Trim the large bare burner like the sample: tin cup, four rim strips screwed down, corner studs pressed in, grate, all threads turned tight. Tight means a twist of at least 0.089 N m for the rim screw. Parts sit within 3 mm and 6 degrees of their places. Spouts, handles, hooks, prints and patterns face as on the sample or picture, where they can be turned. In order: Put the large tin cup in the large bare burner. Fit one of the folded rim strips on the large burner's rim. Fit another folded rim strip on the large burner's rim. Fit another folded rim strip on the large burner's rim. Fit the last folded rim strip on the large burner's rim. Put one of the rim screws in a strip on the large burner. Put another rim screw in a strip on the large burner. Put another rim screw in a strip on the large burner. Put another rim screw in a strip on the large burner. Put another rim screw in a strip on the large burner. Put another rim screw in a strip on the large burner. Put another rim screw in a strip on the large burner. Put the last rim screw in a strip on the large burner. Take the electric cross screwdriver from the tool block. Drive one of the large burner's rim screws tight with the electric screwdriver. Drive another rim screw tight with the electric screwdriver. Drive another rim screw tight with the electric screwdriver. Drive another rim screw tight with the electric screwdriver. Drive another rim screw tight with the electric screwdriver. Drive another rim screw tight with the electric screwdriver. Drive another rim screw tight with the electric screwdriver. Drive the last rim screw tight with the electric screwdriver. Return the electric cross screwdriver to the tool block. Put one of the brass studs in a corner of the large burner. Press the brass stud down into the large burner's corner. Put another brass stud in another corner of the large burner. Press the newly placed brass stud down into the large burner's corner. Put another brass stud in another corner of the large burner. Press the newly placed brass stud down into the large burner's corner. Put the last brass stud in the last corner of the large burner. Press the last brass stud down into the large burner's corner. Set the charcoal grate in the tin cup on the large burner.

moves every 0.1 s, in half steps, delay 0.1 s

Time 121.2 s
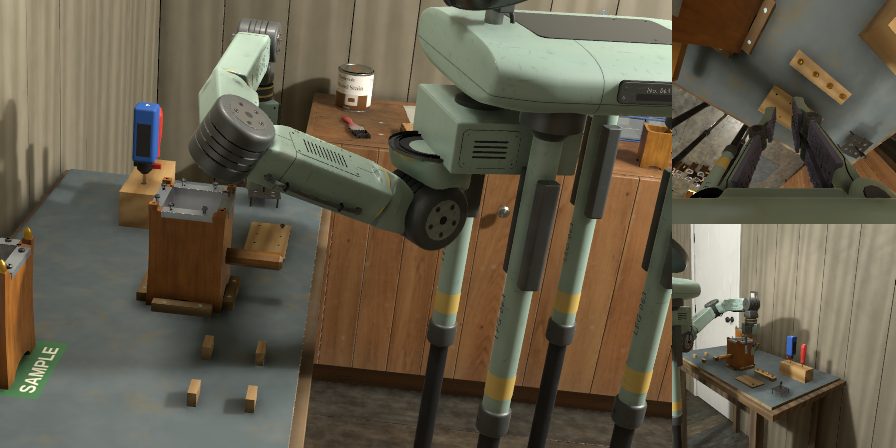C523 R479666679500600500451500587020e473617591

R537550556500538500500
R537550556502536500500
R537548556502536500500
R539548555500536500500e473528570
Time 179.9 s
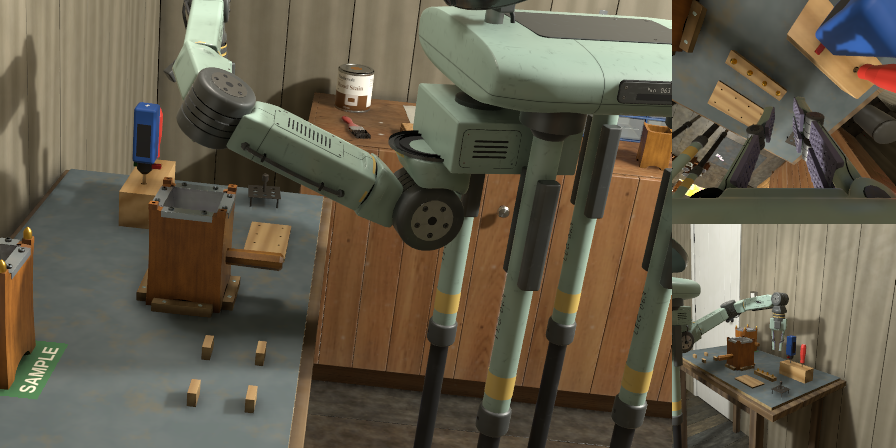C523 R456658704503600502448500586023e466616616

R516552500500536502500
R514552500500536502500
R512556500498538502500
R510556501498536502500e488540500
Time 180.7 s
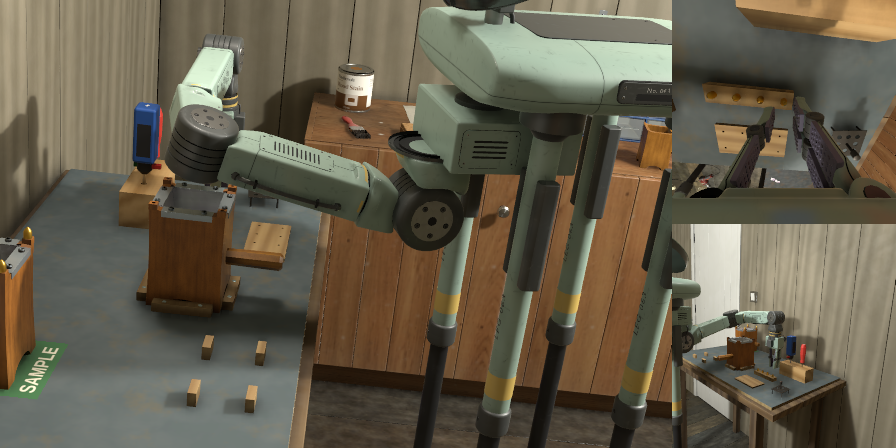C523 R460680704500600500500500600023e462630615

R502530500
R502516500500502500500
hold
hold
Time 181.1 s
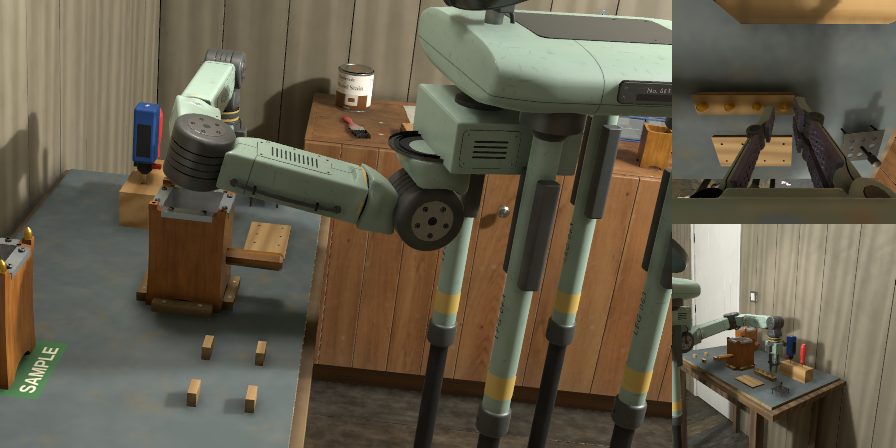C523 R461685704500600500504500600023e461632614

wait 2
R500512500
R498524498
R498530498
R500528498
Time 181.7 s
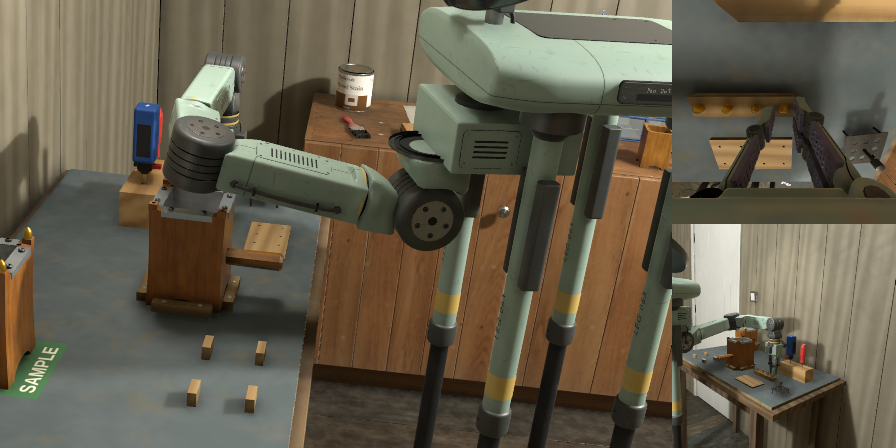C523 R460688704500600500504500600023e461634614

hold
R500506500
hold
R500500500500500500476
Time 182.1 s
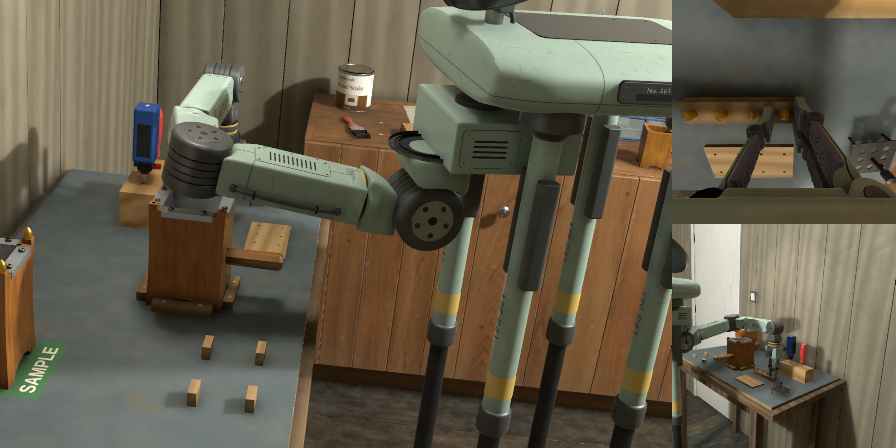C523 R461691704500600500504500600023e461635614

hold
hold
hold
hold
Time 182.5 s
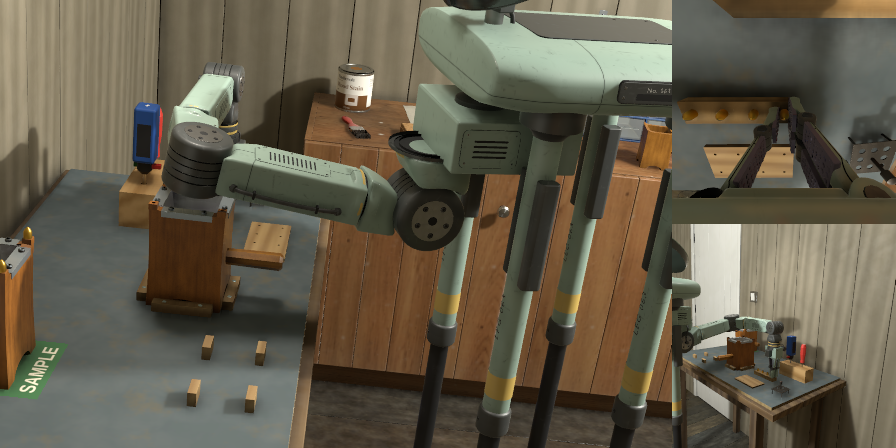C523 R461691704500600500504500600010e461635614

hold
hold
hold
hold
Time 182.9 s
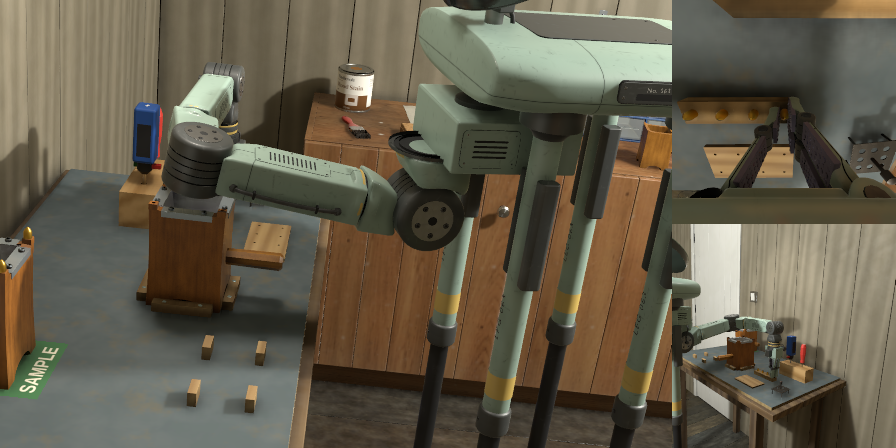C523 R461691704500600500504500600009e461635614

hold
R500488500
R500472498
R496450486
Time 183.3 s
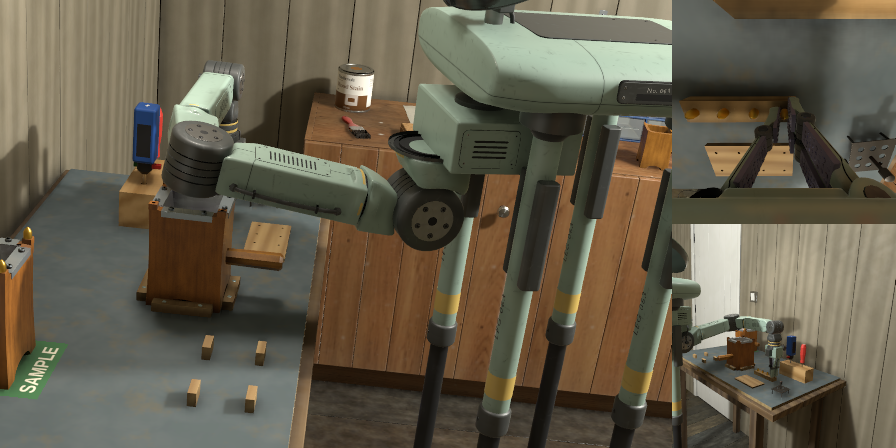C523 R461688704500600500504500600009e461634614

R492434469
R485430445
R483434430e519478441
R480436424e520484439
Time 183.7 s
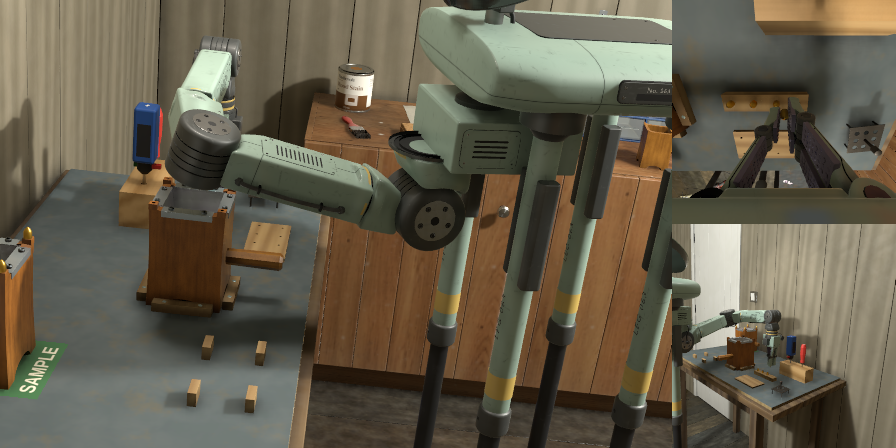C523 R458674693500600501504499600009e465628604

R478436422
R478436422
R480434420e543452438
R480434420e547448442
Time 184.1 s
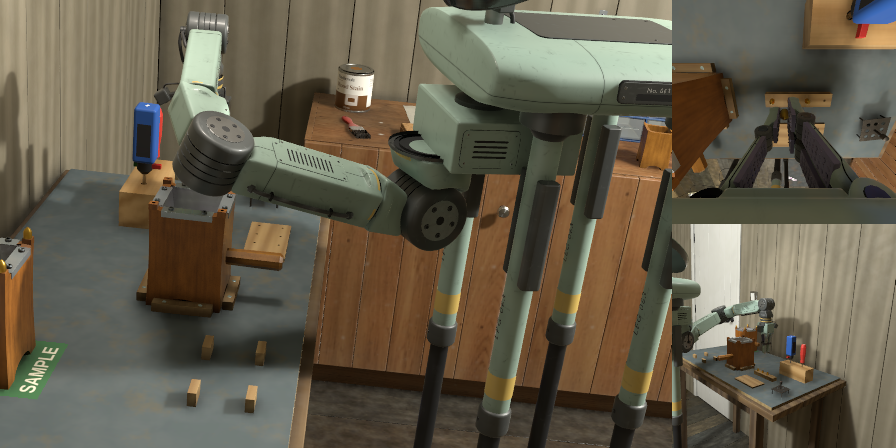C523 R453660677500600501504499600009e471621590

R480436420
R477444416
R475454412
R477472414
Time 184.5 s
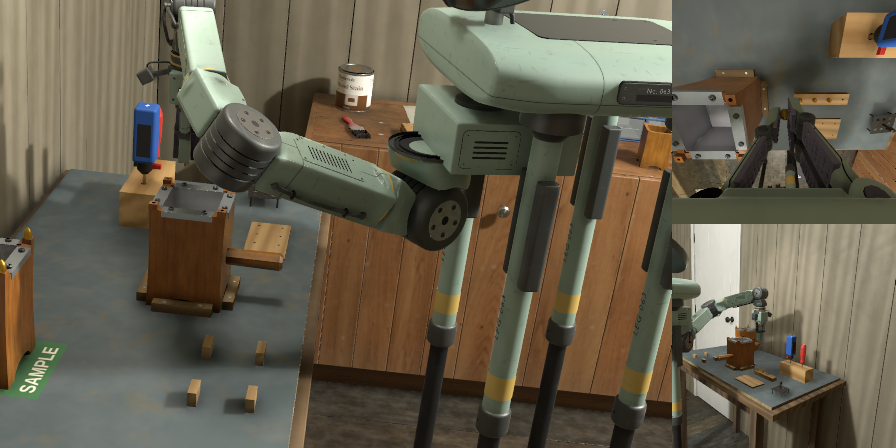C523 R449648659500600501504499600009e480617579

R480488420e544486450
R484502441e538482463
R492508469
R496508488
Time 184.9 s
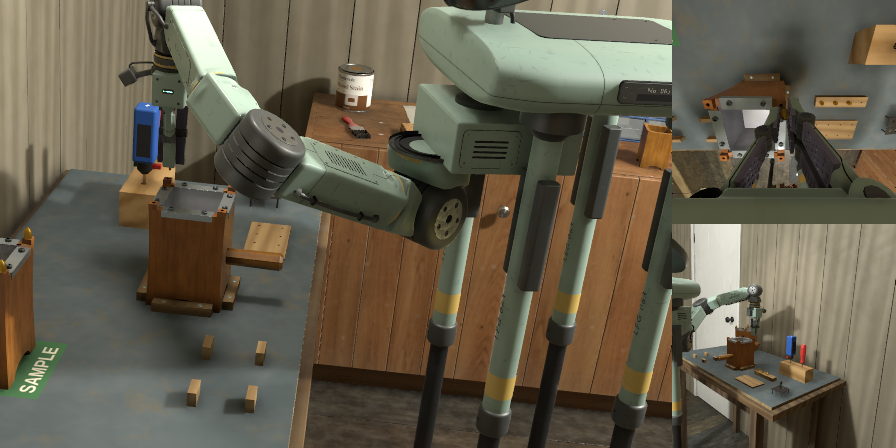C523 R446647646500600501504499600009e487615571

hold
hold
hold
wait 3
R500506500
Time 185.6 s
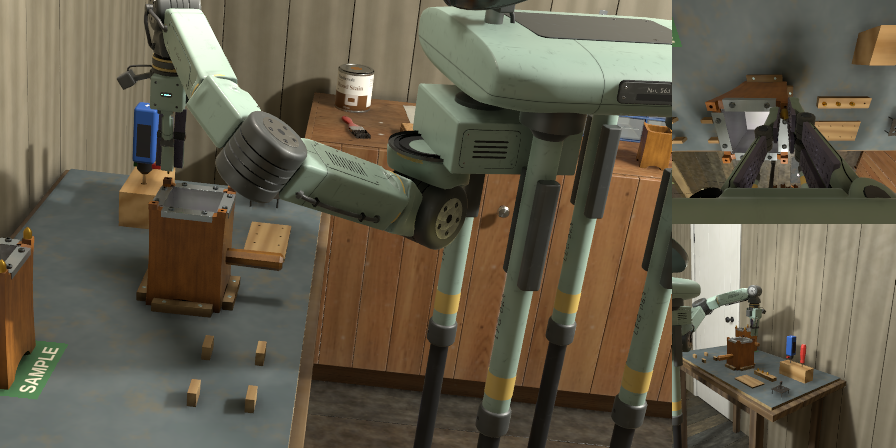C523 R446647645500600500504500600009e487616571

R498510500
R498512500
R500512500
R500512500
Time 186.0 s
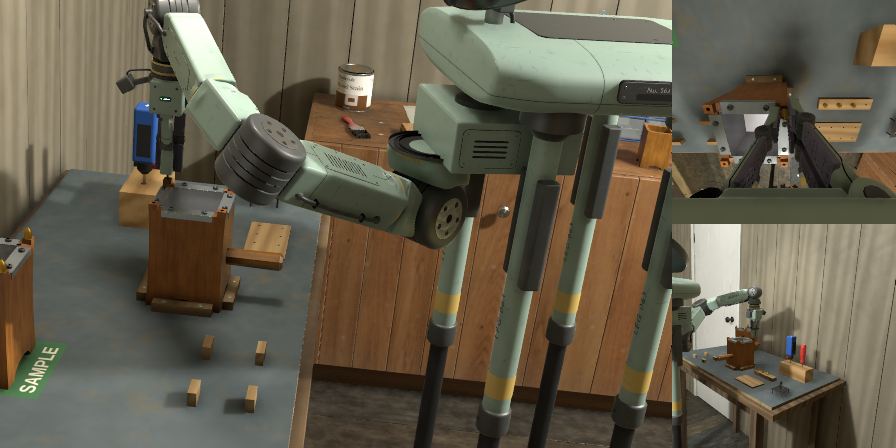C523 R445650645500600500504500600009e487617570

R500510500
R500508500
hold
hold
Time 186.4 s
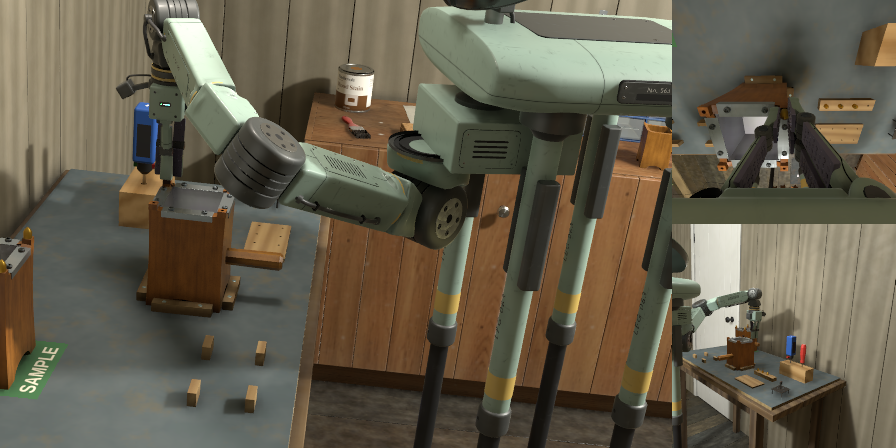C523 R445651645500600500504500600009e487617570

R500500500500500500510
R500500500500500500507
hold
hold
R500498500
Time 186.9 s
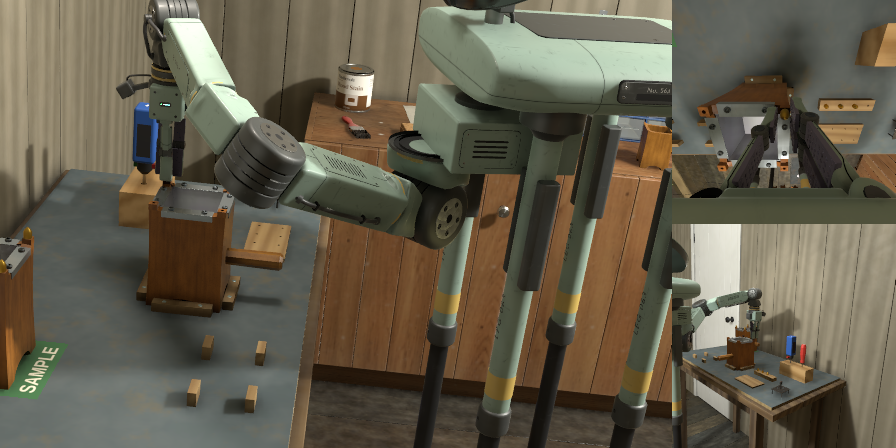C523 R445651645500600500504500600016e487617570

R500488500
R500480502
R501482508
R502488512
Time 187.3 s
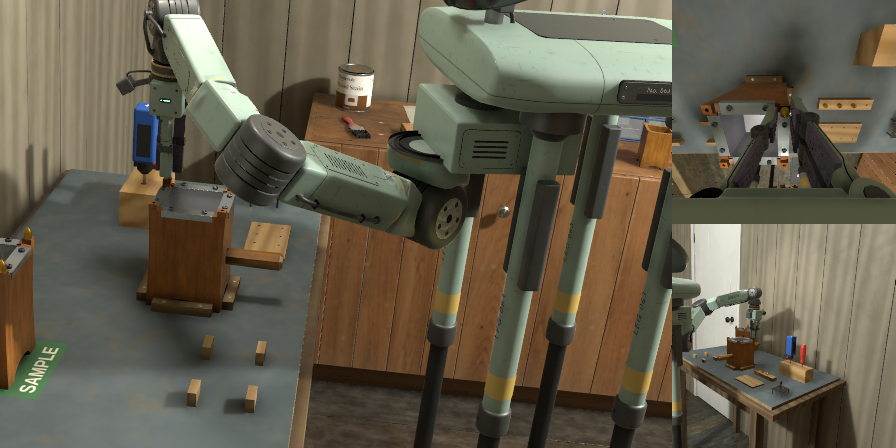C523 R445648646500600500504500600016e487616571

hold
hold
R500500500
R498500500500500500484
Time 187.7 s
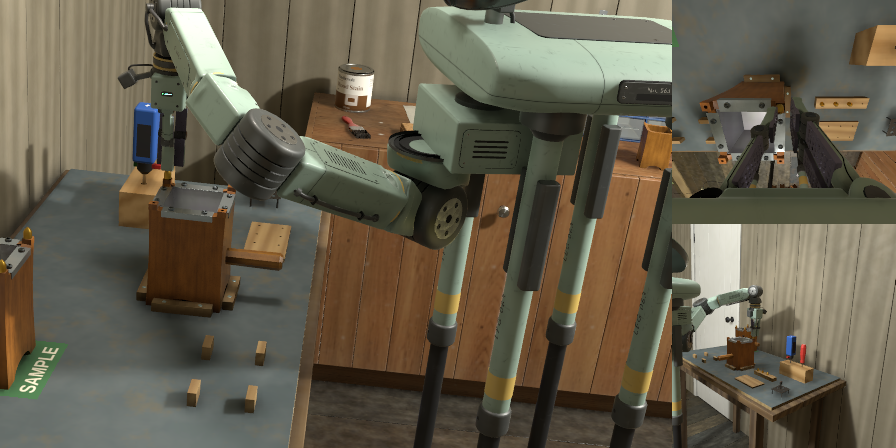C523 R446647647500600500504500600016e486615572

hold
R500500500
hold
hold
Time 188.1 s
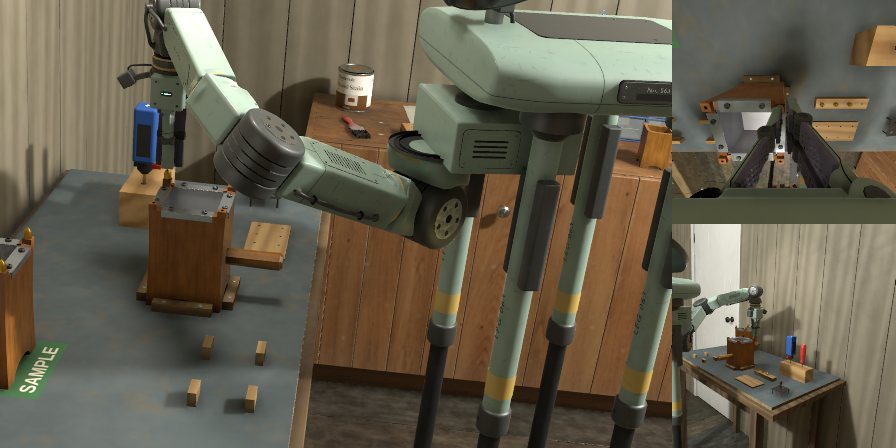C523 R445647647500600500504500600000e486615572

hold
R500502500
R500508500
R500512500
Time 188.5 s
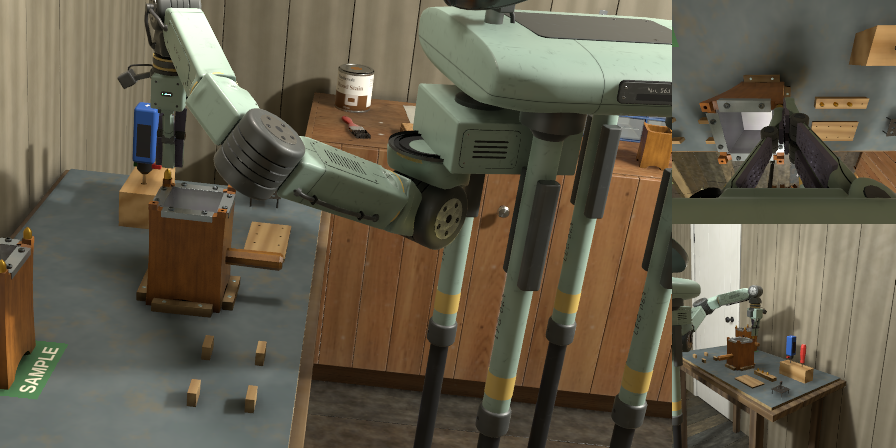C523 R445648647500600500504500600000e486615572

R500516500
R500522500
R498528498
R500530498
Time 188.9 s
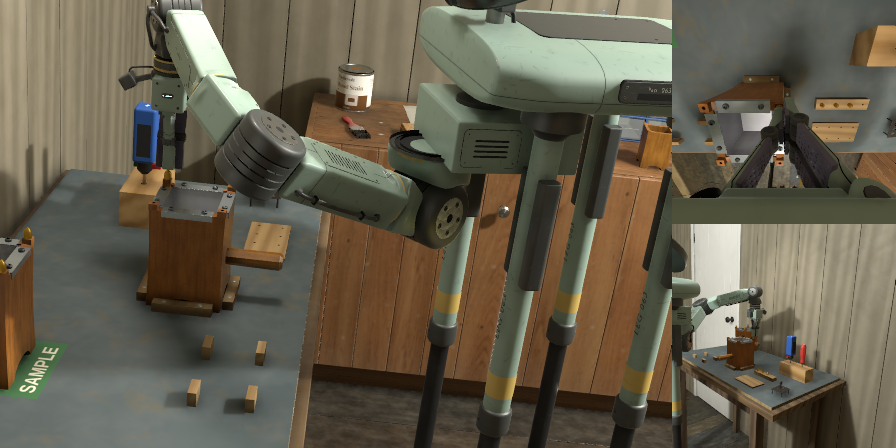C523 R446648647499600500504500600000e486616571

hold
R500524498
R500510498
R500504500
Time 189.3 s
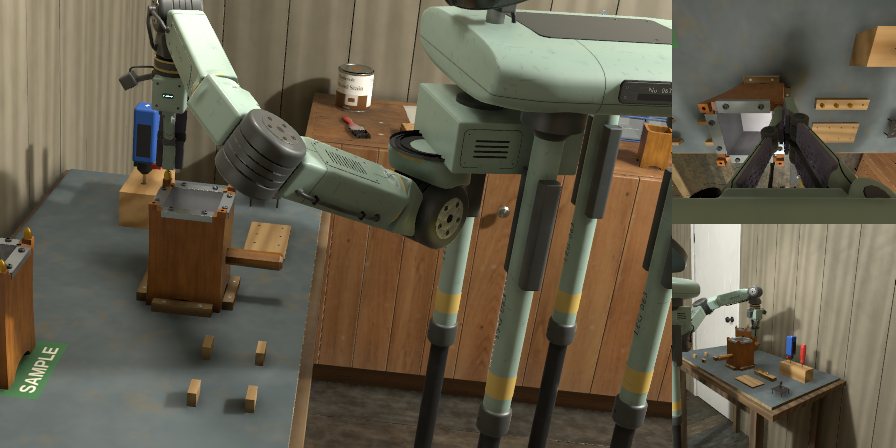C523 R446648647499600500504500600000e486615572

hold
hold
R500492498
R501480504
R510482533
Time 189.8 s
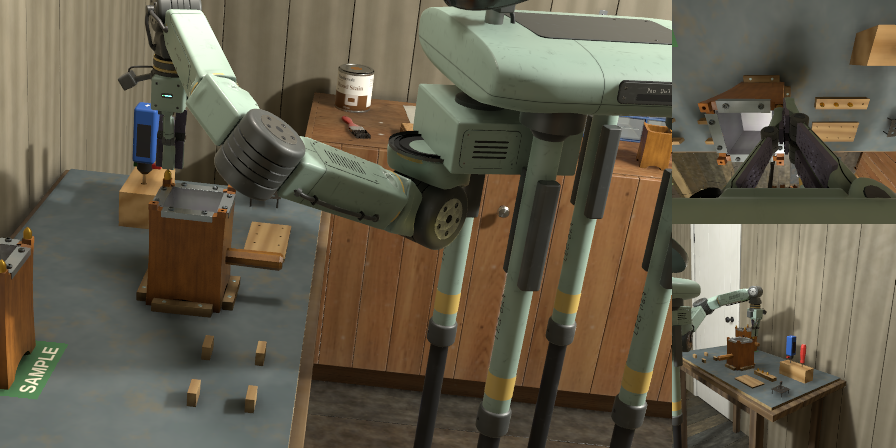C523 R445647647500600500504500600000e486614572

R522496566500500500524
R527520583
R527540583e466502549
R524558578e465514543
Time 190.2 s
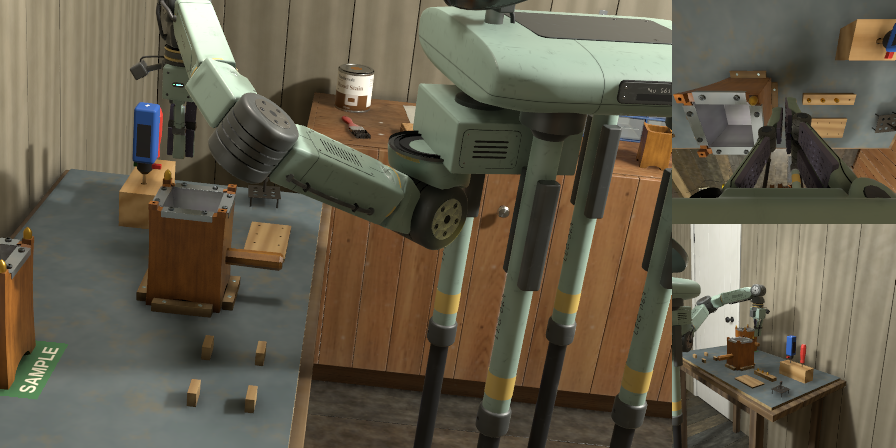C523 R450648661500600500504500600010e481612581

R523572574e465520541
R523576570
R523574568
R521574568
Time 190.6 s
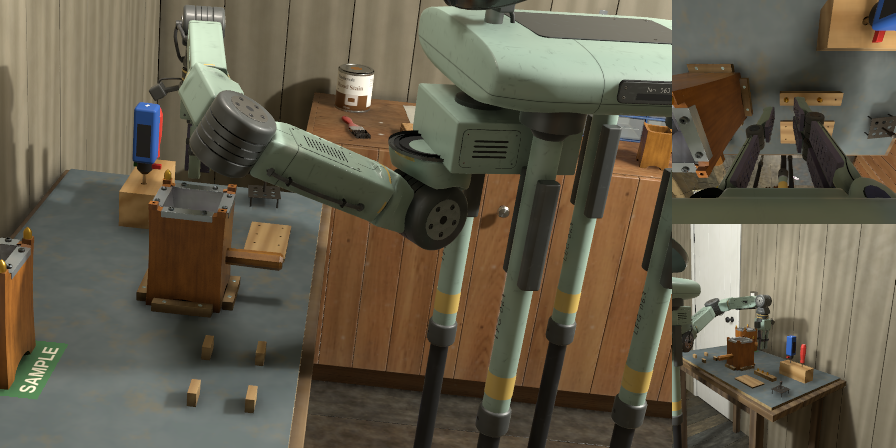C523 R455663677500600500504500600024e473616591

R521574568
R520568562
R519562554
R511548535
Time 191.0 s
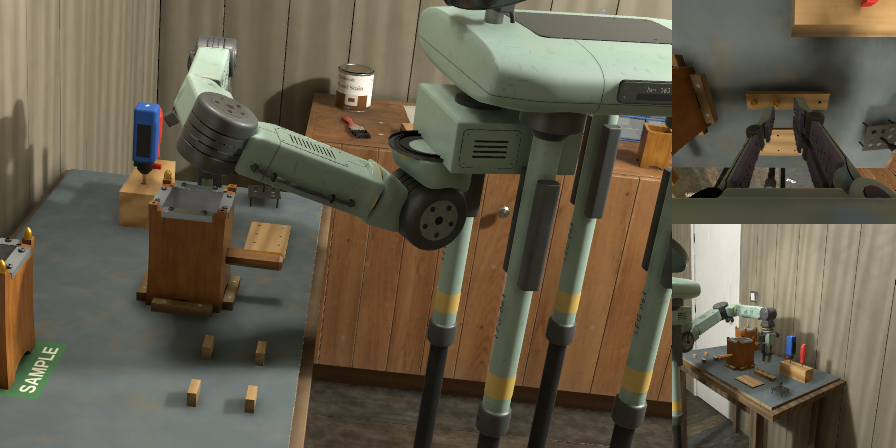C523 R459679691500600500504500600024e467620602

R506532517
R503516506
hold
hold
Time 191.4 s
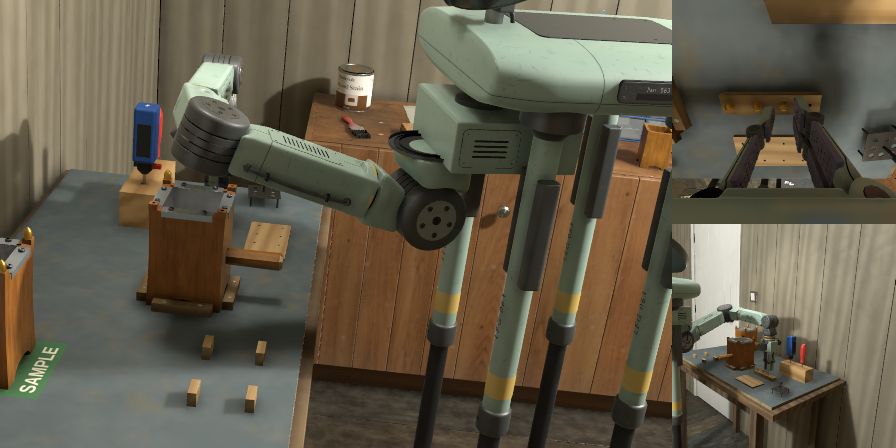C523 R460685694500600500504500600024e466622604

hold
hold
R498512500
R498524498
R500530498
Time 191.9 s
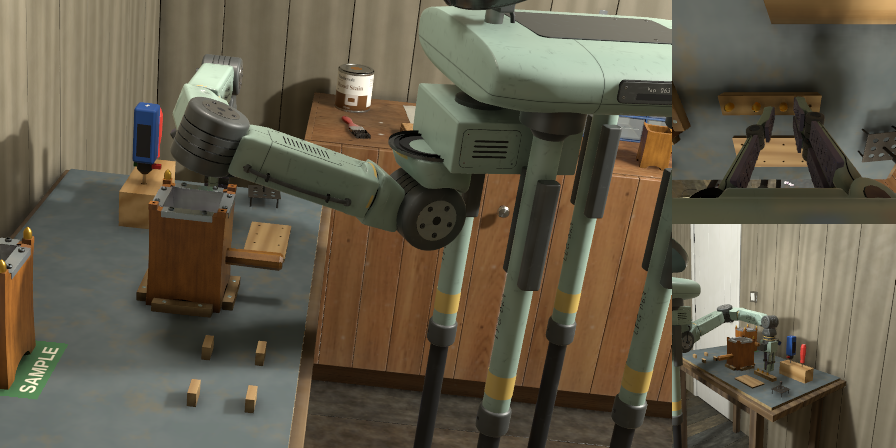C523 R460686694500600500504500600024e466623604

R500526498
R500516500
hold
hold
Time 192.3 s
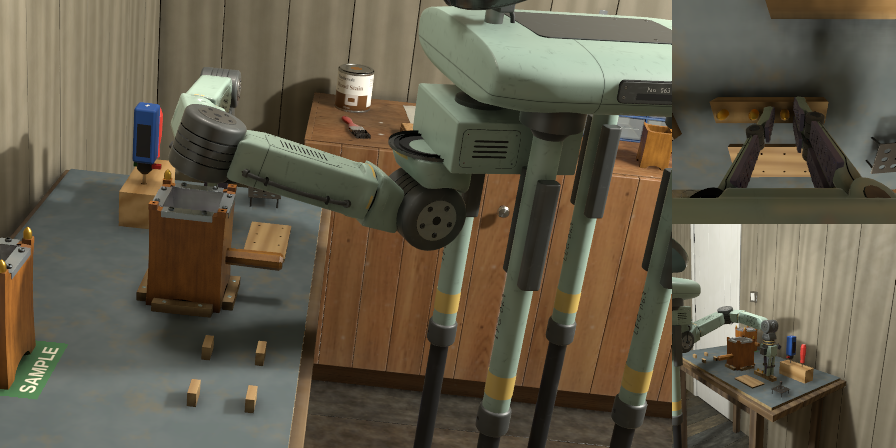C523 R460691694500600500504500600024e465625604

R500500500500500500476
hold
hold
hold
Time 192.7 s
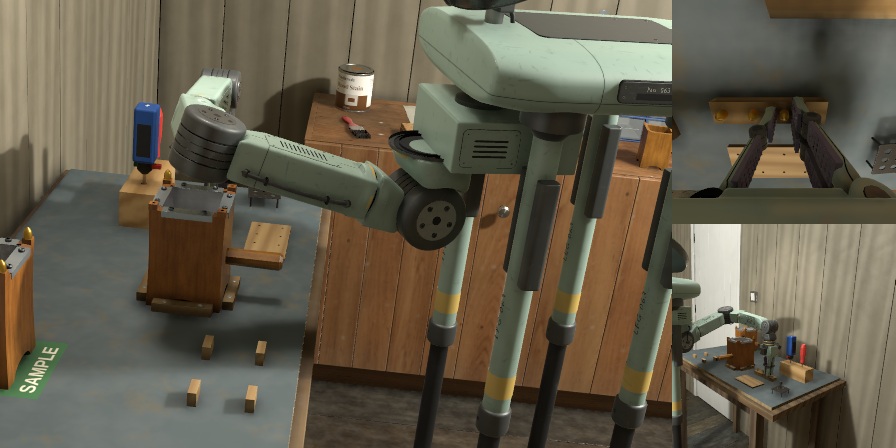C523 R460691694500600500504500600011e465625604

hold
hold
hold
hold
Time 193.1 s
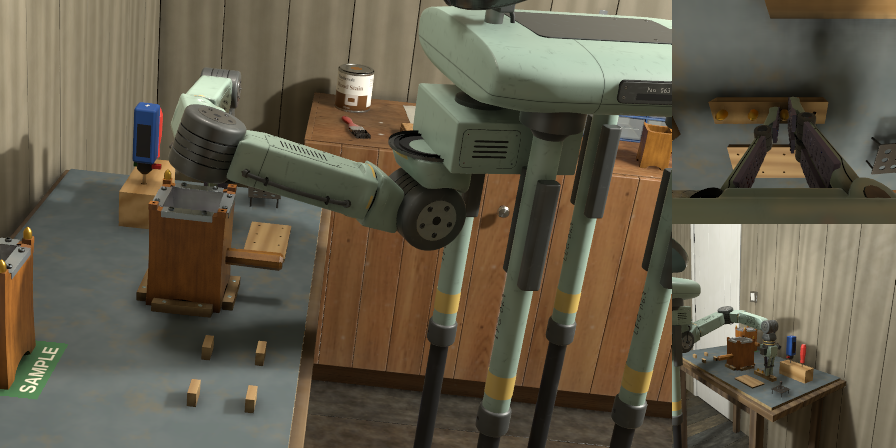C523 R460691694500600500504500600009e465625604

hold
hold
R500486500
R502470498
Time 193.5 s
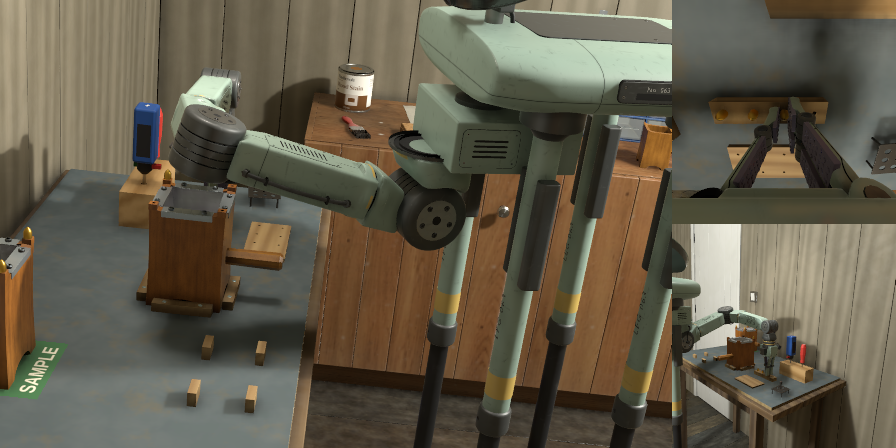C523 R460690694500600500504500600009e466624604

R504446483e510484485
R508428467
R511422446
R516424433
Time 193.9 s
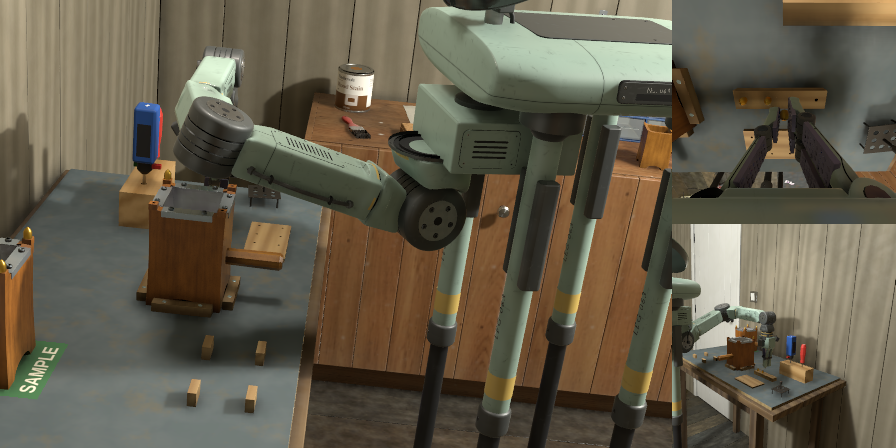C523 R462676688499600501504499600009e470619597

R517424427
R519422425
R519422425
R518424423
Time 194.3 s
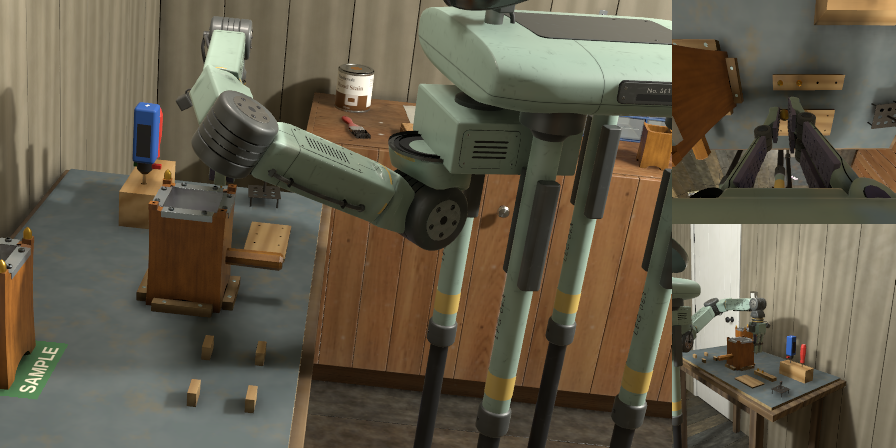C523 R466659672499600501504499600009e479613583

R518432421e543494442
R519440415e545502440
R521462411e548512437
R521480413e548520437
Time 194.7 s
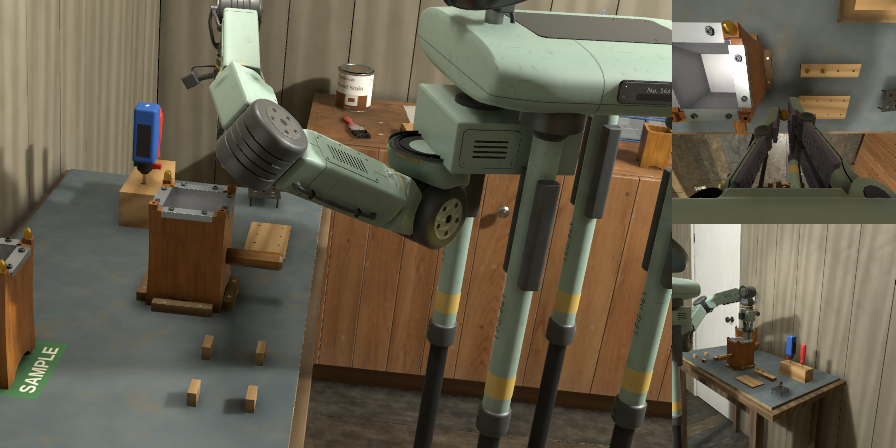C523 R470647654499600501504499600009e490613569

R514498438
R508508465
R502510486
hold
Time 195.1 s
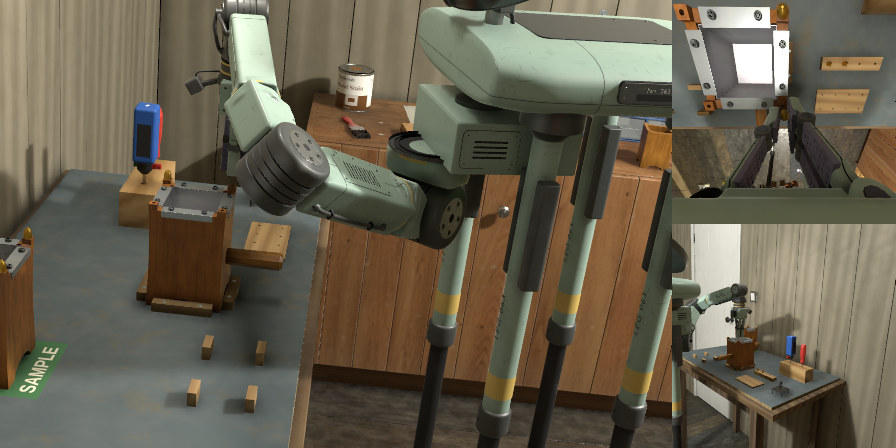C523 R473647645500600500504500600009e495617562

R500500498
hold
R500500500
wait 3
R498506500
R498512500
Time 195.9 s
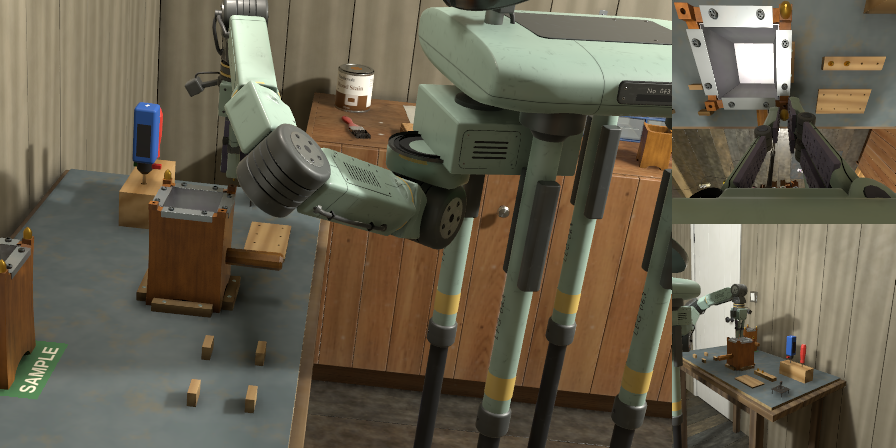C523 R472647645500600500504500600009e495617562

R498514500
R500512500
R500510500
R500510500
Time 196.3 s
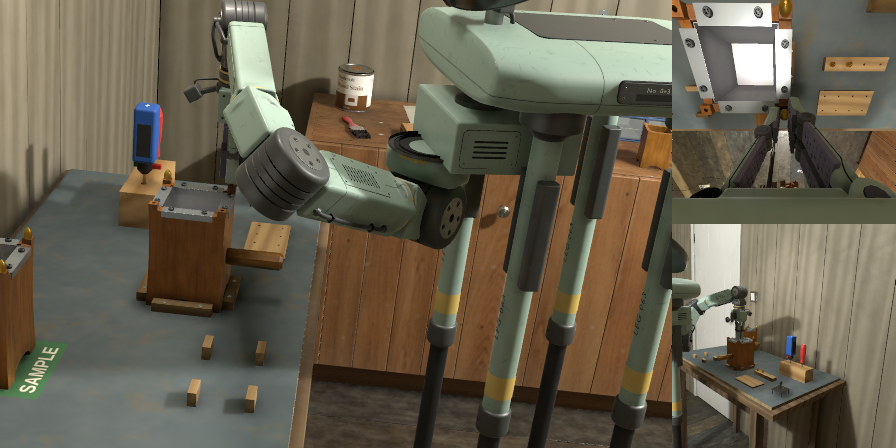C523 R472650645500600500504500600009e495618562

hold
R500502500
hold
hold
R500500500500500500510
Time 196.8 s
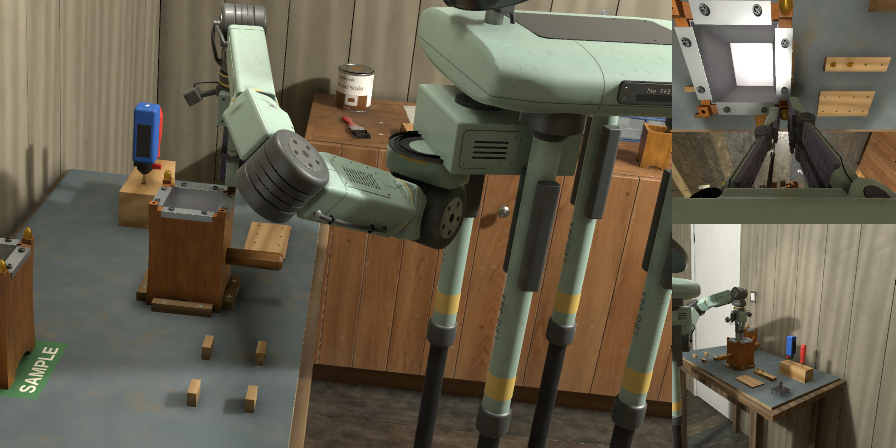C523 R472651645500600500504500600009e495618562

R500500500500500500507
hold
hold
R500494500
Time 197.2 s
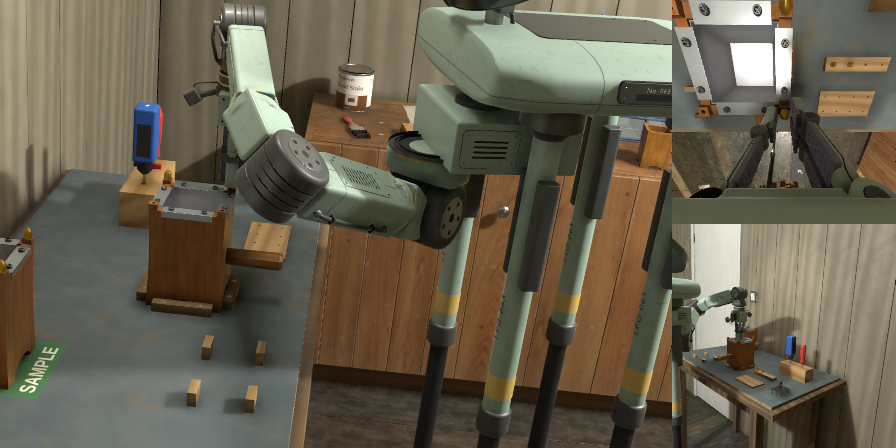C523 R472651645500600500504500600016e495618562

R500484500
R501480504
R502486512
R500492512
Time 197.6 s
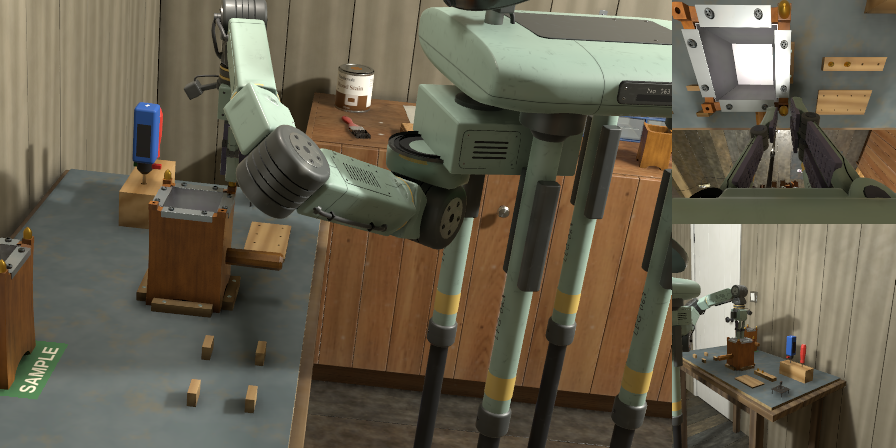C523 R472648646500600500504500600016e494616563

hold
hold
R500500500500500500484
hold
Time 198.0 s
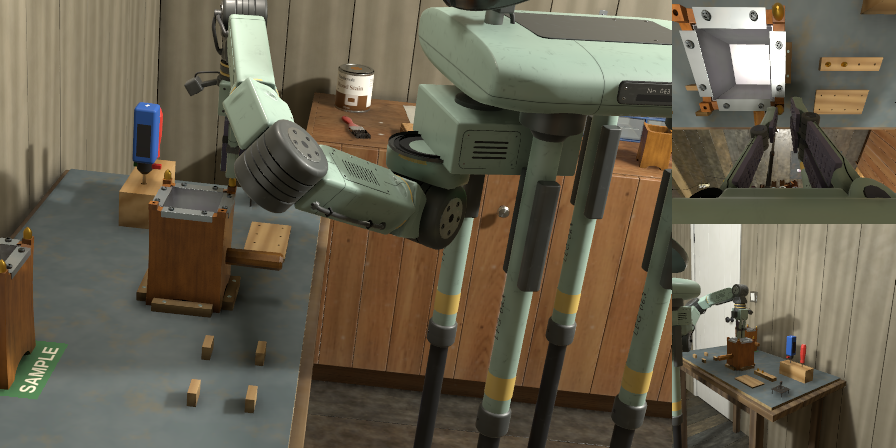C523 R472647646500600500504500600015e494616564

hold
hold
hold
hold
